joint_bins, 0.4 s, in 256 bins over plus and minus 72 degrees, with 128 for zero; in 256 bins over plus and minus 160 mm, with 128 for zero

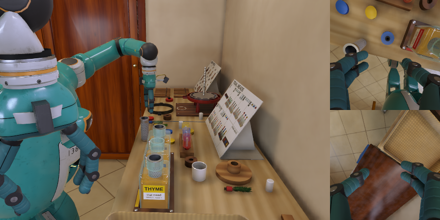R joints 105 119 -64 117 118 -106 -11, 301 -431 338, 1 0 -100, 78 63 1, 58, tips 0 -38 145, 12 37 146, -12 37 147. L joints 98 90 -68 128 -74 89 -17, 365 273 215, 0 1 -100, 21 -98 -1, 62, tips 0 40 145, 12 -38 146, -12 -39 146. Torso joints 456. Base. Camera 458 -685 544, -3 94 -34, 100 3 0

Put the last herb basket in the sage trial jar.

128 128 128 128 128 128 128 117 128 128 128 128 128 128 128 128 128 113 156 126 132 126 115 101 127 128 128 128 128 128 128 128 128 128 128 128 128 128
